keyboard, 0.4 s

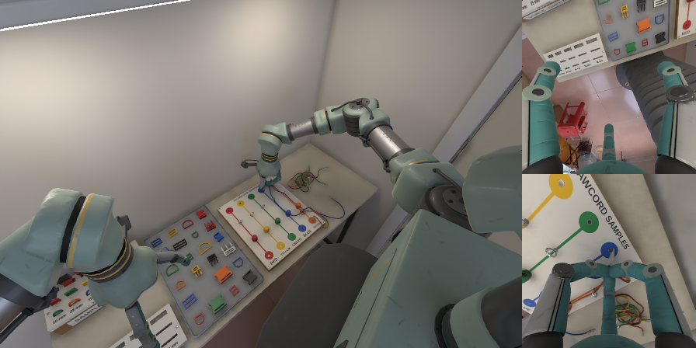R 17 728 627, -7 100 -1, 43 3 90, 0, tips 0 -8 134, 6 5 134, -6 4 134. L -207 467 136, 0 100 0, 62 0 78, 142, tips 0 82 147, 71 -41 147, -71 -41 147. Base. Camera 1537, 0 73 69, 100 1 0

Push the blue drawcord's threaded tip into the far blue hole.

R> a5 f1 w1 l1
